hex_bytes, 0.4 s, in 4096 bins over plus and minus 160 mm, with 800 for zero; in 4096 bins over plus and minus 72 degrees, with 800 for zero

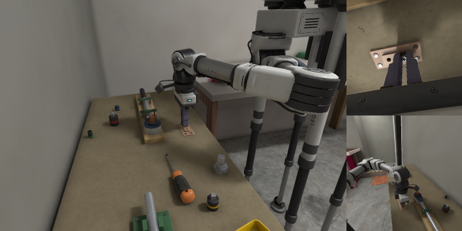R 28 369 701, 0 100 0, -23 0 97, 9. Camera 392, -2 44 90, 100 4 0

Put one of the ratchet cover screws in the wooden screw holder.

803800823800800800C81
